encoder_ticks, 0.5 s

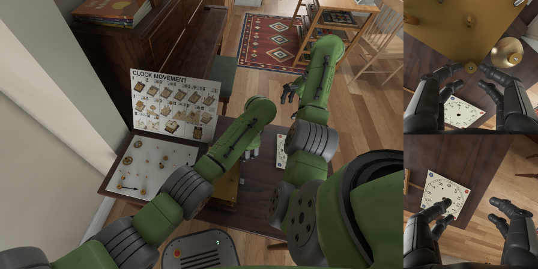R joints 34 23 65 24 58 -146 24, 521 -500 204, 0 0 -100, 100 0 0, 69, tips 18 -43 146, 18 43 147, -18 43 147, -18 -43 147. L joints -54 31 39 34 47 -130 -72, 410 -260 115, 0 0 -100, 99 13 0, 29, tips 19 22 147, 18 -22 147, -18 -22 146, -18 22 147. Torso joints 697. Base. Camera 104 -19 752, 55 -12 -82, -21 -98 0
2440,2308,2790,2318,2713,390,2320,69,18,-43,146,18,43,147,-18,43,147,-18,-43,147,1431,2398,2488,2433,2582,572,1232,29,19,22,147,18,-22,147,-18,-22,146,-18,22,147,697,0,0,2048

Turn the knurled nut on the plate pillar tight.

2441,2305,2778,2334,2713,389,2320,69,18,-43,146,18,43,147,-18,43,147,-18,-44,147,1452,2377,2554,2359,2549,622,1915,29,19,21,147,18,-22,147,-18,-21,147,-18,21,147,701,0,0,2048
